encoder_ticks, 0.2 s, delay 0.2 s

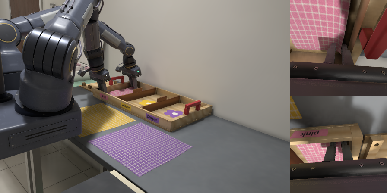R joints -46 75 -8 76 -34 35 69, 490 157 807, 29 0 -96, -1 100 -1, 14. L joints 0 71 4 55 -35 42 23, 701 159 805, 29 0 -96, -1 100 0, 14. Torso joints 533. Base. Camera -217 -819 1192, 68 66 -31, 71 -70 6
1525,2900,1958,2912,1662,2447,2837,14,2044,2860,2088,2668,1644,2524,2305,14,533,0,0,2048

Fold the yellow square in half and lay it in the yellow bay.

1517,2816,1977,2930,1682,2513,2808,14,2025,2785,2099,2690,1661,2581,2292,14,533,0,0,2048
